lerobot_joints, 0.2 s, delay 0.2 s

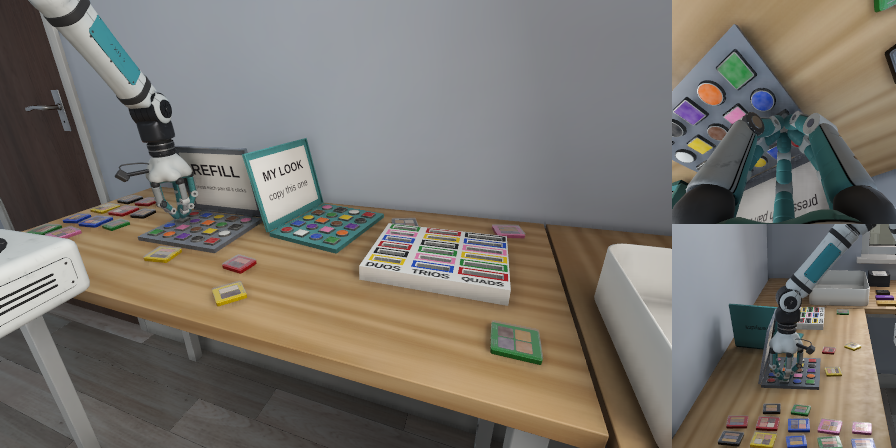R joints -11 23 116 -1 38 15, 538 90 35, 6 -1 -100, 100 -4 6, 9, tips 0 -12 147, 12 -4 147, 7 10 147, -7 10 147, -12 -4 147. Torso joints 531. Base. Camera -115 -586 333, 86 33 -38, 34 -94 -4
{"j1.pos": -11.0, "j2.pos": 23.4, "j3.pos": 115.6, "j4.pos": -1.5, "j5.pos": 37.7, "j6.pos": 14.6, "grip.pos": 6, "thumb_x.pos": 0.0, "thumb_y.pos": -12.4, "thumb_z.pos": 147.2, "index_x.pos": 12.0, "index_y.pos": -4.0, "index_z.pos": 147.2, "middle_x.pos": 7.4, "middle_y.pos": 10.2, "middle_z.pos": 147.1, "ring_x.pos": -7.3, "ring_y.pos": 10.4, "ring_z.pos": 147.0, "little_x.pos": -12.0, "little_y.pos": -4.2, "little_z.pos": 147.1, "t1.pos": 531.4, "forward.pos": 0.0, "left.pos": 0.0, "turn_left.pos": 0.0}

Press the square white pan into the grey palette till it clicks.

{"j1.pos": -11.0, "j2.pos": 26.3, "j3.pos": 115.6, "j4.pos": -1.3, "j5.pos": 34.7, "j6.pos": 14.4, "grip.pos": 5, "thumb_x.pos": 0.0, "thumb_y.pos": -11.9, "thumb_z.pos": 147.0, "index_x.pos": 10.9, "index_y.pos": -3.8, "index_z.pos": 146.4, "middle_x.pos": 6.4, "middle_y.pos": 9.2, "middle_z.pos": 146.8, "ring_x.pos": -7.0, "ring_y.pos": 9.7, "ring_z.pos": 147.2, "little_x.pos": -11.8, "little_y.pos": -3.5, "little_z.pos": 147.2, "t1.pos": 531.0, "forward.pos": -0.2, "left.pos": -0.1, "turn_left.pos": 0.0}
